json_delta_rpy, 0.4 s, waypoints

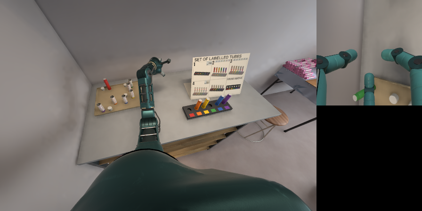R 715 -235 185, 55 -46 -70, -54 45 -71, 47, tips 0 -32 153, 27 16 153, -27 16 153. Base. Head -18 53. Camera 100 -23 641, 56 -19 -80, -32 -95 0

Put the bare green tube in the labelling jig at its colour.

{"arm": {"position": {"x": 106.1, "y": 119.4, "z": -17.8}, "rotation": {"roll": 0.3, "pitch": 0.2, "yaw": 10.9}, "index": {"index_x": 1.1, "index_y": 0.0, "index_z": 0.0}, "middle": {"middle_x": -0.3, "middle_y": -0.3, "middle_z": 0.0}}}
